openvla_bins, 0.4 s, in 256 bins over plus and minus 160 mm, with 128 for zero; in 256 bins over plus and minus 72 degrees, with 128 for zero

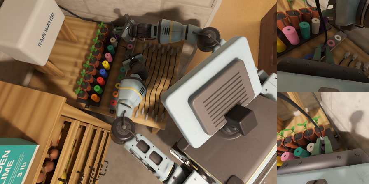R -128 -351 1075, -77 -20 61, 41 -89 22, 12. L -60 -221 1077, -34 -60 73, 90 -43 7, 12. Base. Camera 1030, -5 -26 -96

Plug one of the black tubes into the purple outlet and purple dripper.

128 127 124 129 126 129 0 127 125 118 131 127 128 1 128 128 128
